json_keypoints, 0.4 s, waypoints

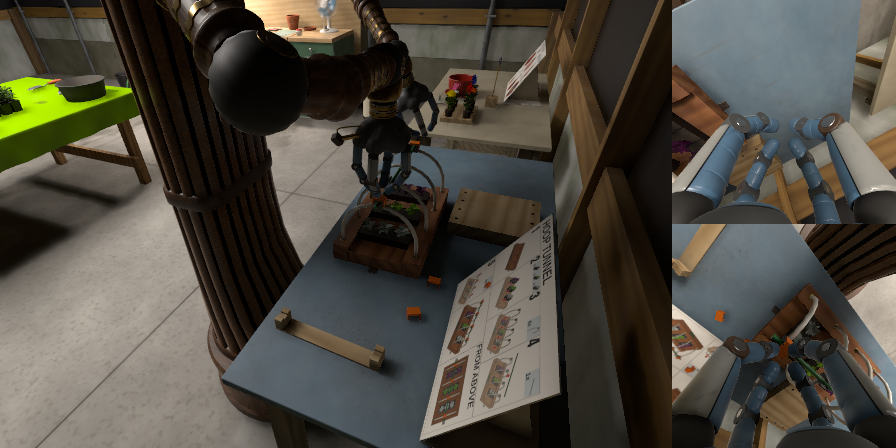R 442 -61 1049, 0 0 -100, -1 100 0, 25, tips 0 -23 179, 21 0 178, 0 22 178, -21 0 178. L 433 459 999, 35 21 -91, -38 92 6, 26, tips 0 23 179, 23 0 179, 0 -23 179, -23 0 179. Base. Camera 679 -824 1510, -35 73 -58, 91 40 -4
{"right": {"points": [442.0, -61.6, 1169.2, 442.0, -83.6, 1049.1, 441.8, -39.0, 1049.3], "thumb": [0.0, -22.7, 178.6], "index": [21.3, 0.0, 178.2], "middle": [0.0, 21.5, 178.1], "ring": [-21.4, -0.2, 177.9]}, "left": {"points": [390.7, 433.5, 1108.5, 424.2, 479.7, 1000.4, 441.8, 437.4, 997.6], "thumb": [0.0, 22.7, 179.0], "index": [23.1, 0.0, 178.7], "middle": [-0.1, -22.8, 178.9], "ring": [-23.2, 0.0, 179.2]}, "base": [0.0, 0.0, 0.000]}

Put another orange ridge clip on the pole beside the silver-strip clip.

{"right": {"points": [470.1, -122.3, 1160.5, 495.6, -146.7, 1041.8, 488.8, -85.6, 1043.7], "thumb": [0.0, -30.6, 178.8], "index": [30.5, 0.0, 178.9], "middle": [0.0, 30.5, 178.7], "ring": [-30.8, -0.2, 178.6]}, "left": {"points": [390.1, 433.0, 1108.8, 423.5, 479.5, 1000.7, 441.3, 436.7, 997.9], "thumb": [0.0, 23.1, 179.2], "index": [23.4, 0.0, 179.5], "middle": [-0.1, -23.1, 178.7], "ring": [-23.1, 0.0, 179.3]}, "base": [-0.1, -0.1, 0.000]}
